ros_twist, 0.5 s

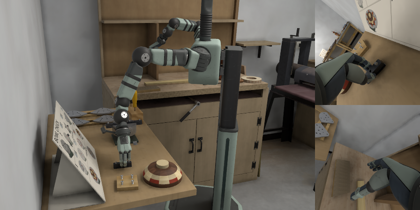R 416 -343 326, 0 -2 -100, 99 -17 1, 81, tips 13 -10 103, 18 89 104, 3 90 105, -11 90 102. L 352 590 18, -2 0 -100, 42 -91 -1, 11, tips 13 -26 104, 19 -50 105, 6 -50 105, -8 -34 51. Base. Camera -6 1654 654, 18 -93 -32, -98 -19 1

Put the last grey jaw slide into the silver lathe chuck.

right_twist: {linear: {x: 0.001, y: 0.001, z: 0.000}, angular: {x: 0.00, y: 0.00, z: 0.00}}
right_gripper: {position: 0.081}
right_thumb: {thumb_x: 0.000, thumb_y: 0.000, thumb_z: 0.000}
right_index: {index_x: 0.000, index_y: 0.000, index_z: 0.000}
right_middle: {middle_x: 0.000, middle_y: 0.000, middle_z: 0.000}
right_ring: {ring_x: 0.000, ring_y: 0.000, ring_z: 0.000}
left_twist: {linear: {x: 0.000, y: -0.003, z: 0.026}, angular: {x: 0.00, y: 0.00, z: -0.03}}
left_gripper: {position: 0.000}
left_thumb: {thumb_x: 0.000, thumb_y: 0.000, thumb_z: 0.000}
left_index: {index_x: 0.000, index_y: 0.000, index_z: 0.000}
left_middle: {middle_x: -0.001, middle_y: 0.002, middle_z: 0.001}
left_ring: {ring_x: 0.000, ring_y: 0.000, ring_z: -0.003}
cmd_vel: {linear: {x: 0.000, y: 0.000}, angular: {z: 0.000}}
